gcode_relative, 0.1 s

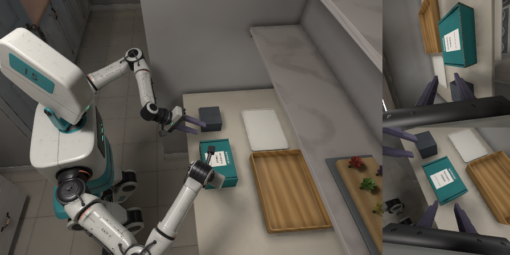R 536 -240 171, 30 30 -91, 72 -70 0, 50. L 559 6 177, 81 -12 -57, -56 9 -82, 50. Base. Camera 335 -635 1089, 17 58 -80, 96 -27 1

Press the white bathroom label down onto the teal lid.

M2
